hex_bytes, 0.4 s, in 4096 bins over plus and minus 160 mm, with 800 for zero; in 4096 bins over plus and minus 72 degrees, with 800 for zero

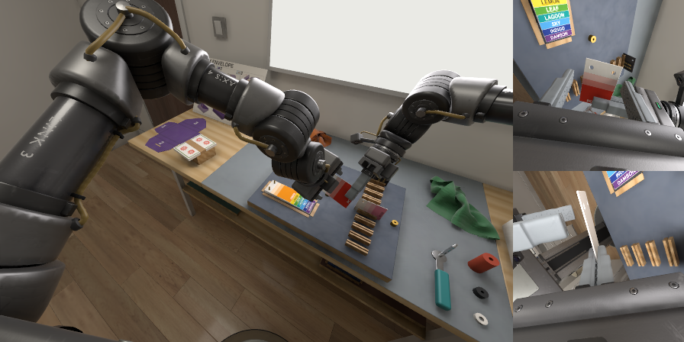R 246 394 324, -52 76 -40, 58 65 48, 1. L 187 378 348, 54 74 41, 59 -68 44, 71. Base. Camera 1351, 0 69 72, 100 0 0

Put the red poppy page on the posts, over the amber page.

8667D180D86180D82AFFF7EB81288A7EF7FF80A5A0800800800
